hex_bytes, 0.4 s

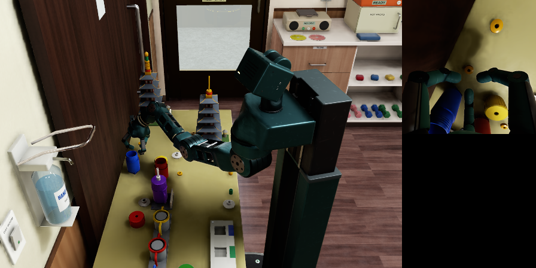R -302 1040 1368, -15 99 -1, 99 15 -2, 32, tips 0 -25 136, 21 12 137, -21 12 137. Base. Camera 1808, -1 57 82, 100 1 0

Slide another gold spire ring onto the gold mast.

7F17F68427FE8087F4C85800800800800800800800800800800800800
